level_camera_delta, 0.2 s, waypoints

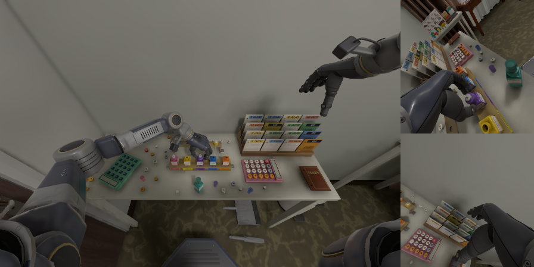R 342 260 370, 0 100 0, 0 0 100, 96, tips 15 -12 123, 21 106 124, 4 106 125, -13 107 122, -28 104 102. L -1 594 388, -1 100 0, -99 -1 12, 32, tips 15 -23 124, 24 -71 126, 6 -70 125, -10 -41 66, -22 -39 59. Base. Head 0 48. Camera 694, 0 74 67, 100 0 0

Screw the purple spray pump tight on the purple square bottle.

R500500500500500500500 L500501500500458500501t500500500i500501500m500500500r500501500l500500500 B500500500 E500500
